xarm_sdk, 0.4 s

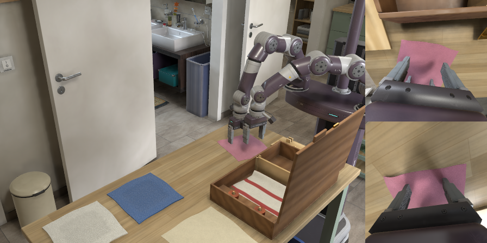R 427 -260 14, 0 0 -100, -97 25 0, 80. L 456 -149 76, 1 0 -100, 97 -24 1, 80. Base. Camera 1704 683 953, -61 -64 -47, -72 69 0
right.set_servo_cartesian([427.0, -260.1, 14.0, -179.8, -0.1, -104.5])
right.set_gripper_position(722)
left.set_servo_cartesian([456.2, -149.3, 76.4, 179.4, 0.0, 75.9])
left.set_gripper_position(726)
base.move(0.0, 0.0, 0.0)

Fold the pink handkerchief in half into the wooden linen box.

right.set_servo_cartesian([427.4, -260.1, 13.0, -179.5, -0.1, -104.5])
left.set_servo_cartesian([463.4, -155.4, 27.9, 179.6, 0.2, 72.2])
base.move(0.0, -0.1, 0.0)
